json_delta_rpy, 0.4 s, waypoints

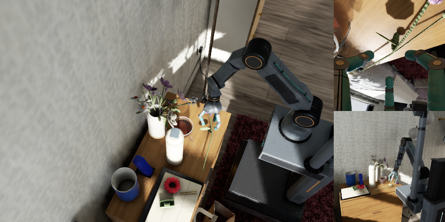R 465 94 95, -15 40 -90, -93 -37 -2, 66, tips 0 -41 147, 36 20 147, -35 21 147. Camera 336 931 1611, 22 -46 -86, -92 -40 -2

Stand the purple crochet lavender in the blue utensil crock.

{"arm": {"position": {"x": -24.0, "y": 35.4, "z": -12.0}, "rotation": {"roll": -5.7, "pitch": -1.6, "yaw": -9.3}, "grip": 0.47, "thumb": {"thumb_x": 0.0, "thumb_y": 0.4, "thumb_z": 0.0}, "index": {"index_x": 0.3, "index_y": 0.2, "index_z": 0.0}, "middle": {"middle_x": -0.1, "middle_y": 0.5, "middle_z": -0.1}}}
